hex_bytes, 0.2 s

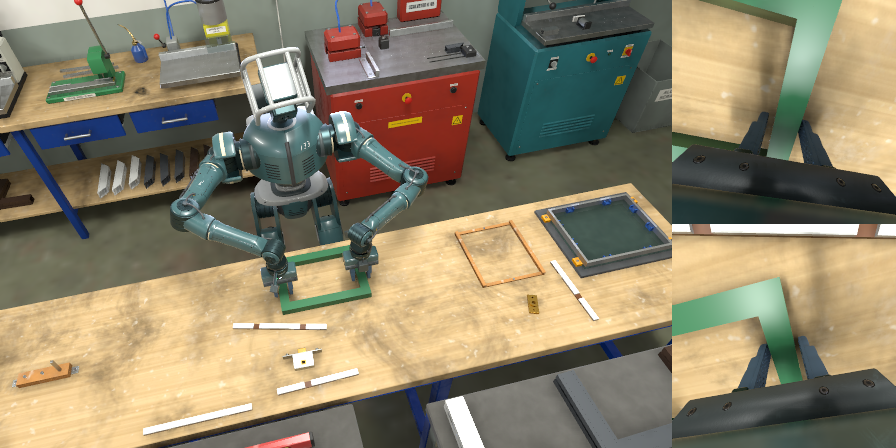R -249 1333 938, 1 100 -1, -98 0 -20, 40. L 13 1335 995, -1 100 0, 98 1 20, 43. Base. Camera 2250, -4 73 68, 100 5 0

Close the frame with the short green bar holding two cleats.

800800800800800800914800800800800800800914800800800
